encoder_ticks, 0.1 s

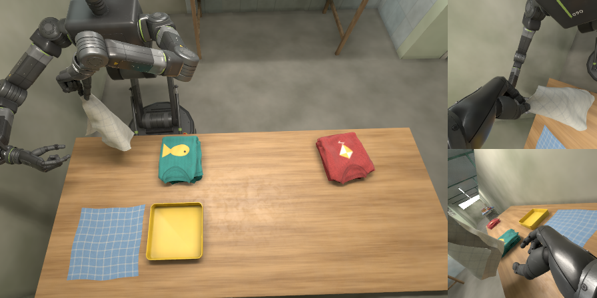R joints 68 43 -55 64 135 -73 0, 541 -163 220, -51 77 -37, 83 55 0, 22, tips 15 21 124, 15 73 126, 6 44 75, -10 40 67, -22 39 59. L joints 106 23 -58 82 117 -89 -56, 445 8 429, 32 -19 -93, 50 87 0, 0, tips 20 -42 125, 16 -52 126, 6 -45 63, -10 -43 56, -22 -42 51. Torso joints 271. Base. Camera 969 443 1074, -42 2 -91, 7 100 -1
2820,2533,1427,2781,3588,1214,2044,22,15,21,124,15,73,126,6,44,75,-10,40,67,-22,39,59,3257,2311,1387,2976,3382,1036,1411,0,20,-42,125,16,-52,126,6,-45,63,-10,-43,56,-22,-42,51,271,0,0,2048

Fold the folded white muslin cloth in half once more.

2820,2533,1427,2780,3588,1214,2044,23,15,20,124,15,73,126,6,44,74,-10,40,67,-21,39,59,3255,2310,1386,2976,3382,1036,1411,0,18,-69,112,22,-25,112,6,-45,63,-10,-43,56,-21,-41,51,271,0,0,2048
